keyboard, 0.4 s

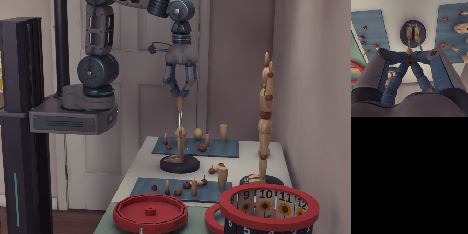R 21 362 1709, 0 100 0, 82 0 57, 14, tips 0 -16 157, 18 0 157, 0 17 158, -16 0 157. Base. Camera 631, 0 25 97, 100 -1 0

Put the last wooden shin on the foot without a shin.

> f45 s1 x14 middle 0 0 -1
